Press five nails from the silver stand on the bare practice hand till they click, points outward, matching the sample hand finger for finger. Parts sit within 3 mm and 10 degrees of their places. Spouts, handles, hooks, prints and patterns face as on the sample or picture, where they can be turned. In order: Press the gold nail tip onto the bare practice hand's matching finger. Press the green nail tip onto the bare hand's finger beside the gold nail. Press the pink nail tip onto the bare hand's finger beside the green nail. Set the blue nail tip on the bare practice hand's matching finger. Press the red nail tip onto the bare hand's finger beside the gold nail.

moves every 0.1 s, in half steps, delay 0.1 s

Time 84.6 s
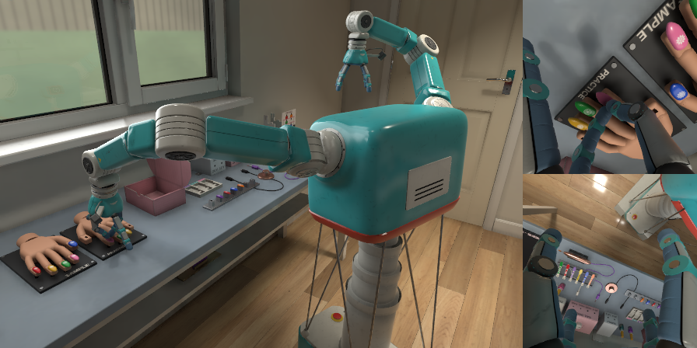C522 R586542576499600501417500444126t500427623i572500623m500572623r428500623e651514596 L403623457489599509439500421000t500504623i593500611m500494622r410500614e465542415

L500518498
L500524498
L500530498
L500530498
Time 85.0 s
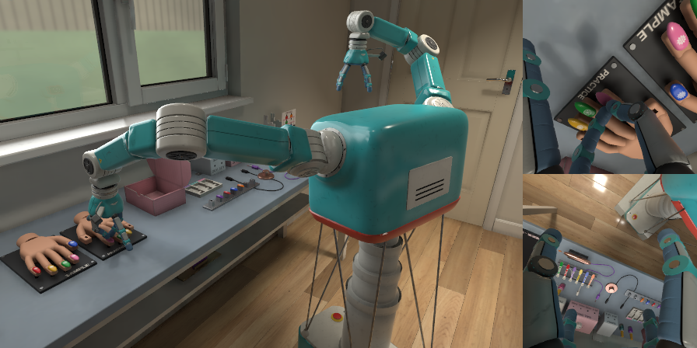C522 R587542576499600501417500444126t500427623i572500623m500572623r428500623e652514597 L403623457488599509439500421000t500504622i593500612m500494622r411500615e465542415

L500530498
L500526498t500497498
hold
hold
hold
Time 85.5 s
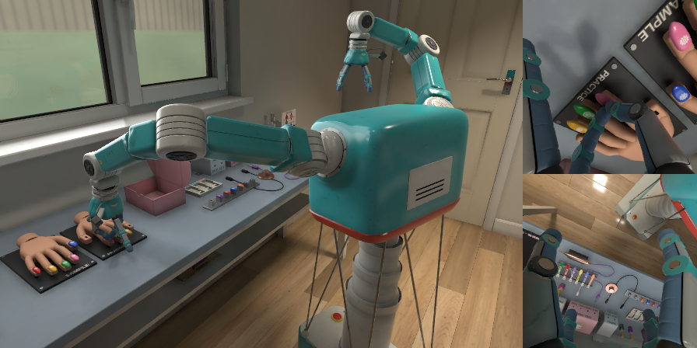C522 R587542576499600500417499444126t500427623i572500623m500572623r428500623e652514597 L403624457488599509439500421000t500503621i593500612m500493622r411500615e465543416

L500518498t500498499m500507497r498500498
L500510498t500505501i502500499m500499499
L500504498t500513502i503500497m500491501r496500497
L500498498t500516502i503500497m500488501r491500492
L500492498t500515502i503500497m500489501
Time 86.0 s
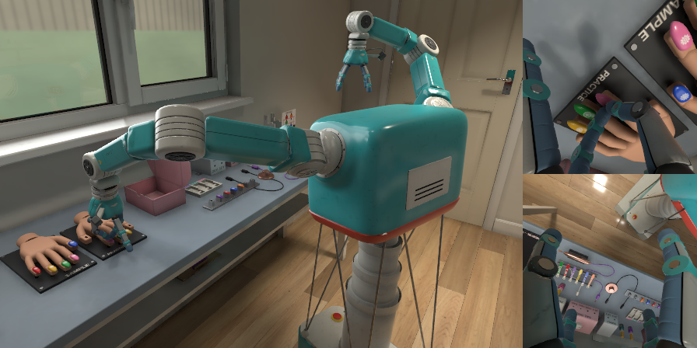C522 R586543576499600500417500444126t500427623i572500623m500572623r428500623e651514597 L403624457489599508439500421001t500506621i593500611m500492622r412500615e465543416

L502482499t500506500r494500495
L504474501r497500497
L507468504r497500497
L518462511
